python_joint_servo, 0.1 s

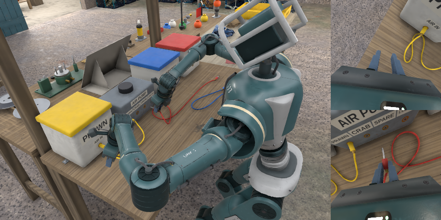R joints 100 15 -108 97 -107 75 -86, 510 -26 94, 41 -8 -91, -15 -99 2, 14. L joints 120 76 -122 117 -104 72 -118, 453 374 130, 36 11 -93, 31 -95 1, 30. Torso joints 361. Base. Camera -108 785 816, 47 -66 -58, -84 -53 -7
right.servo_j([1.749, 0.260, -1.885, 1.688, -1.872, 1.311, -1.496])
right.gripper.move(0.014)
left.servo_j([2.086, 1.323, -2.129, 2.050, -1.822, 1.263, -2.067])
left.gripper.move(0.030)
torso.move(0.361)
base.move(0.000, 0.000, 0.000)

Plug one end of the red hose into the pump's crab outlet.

right.servo_j([1.679, 0.152, -1.889, 1.512, -1.891, 1.230, -1.626])
right.gripper.move(0.000)
left.servo_j([2.086, 1.323, -2.129, 2.050, -1.822, 1.262, -2.068])
